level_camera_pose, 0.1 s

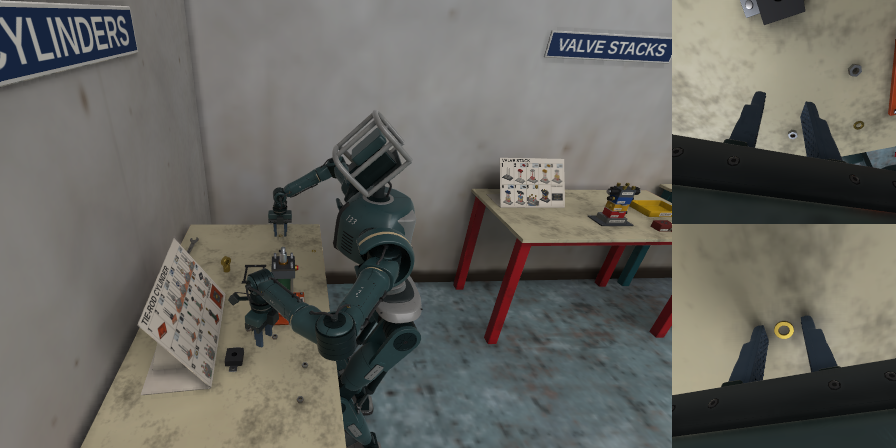R -225 955 1607, 0 100 0, 99 0 12, 36. L -171 853 824, 1 100 0, 40 -1 92, 38. Base. Camera 967, 2 48 88, 100 -5 0
R444739652500600500599500512036 L457713456501600500540499592038 B500500500

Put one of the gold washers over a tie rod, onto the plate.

hold
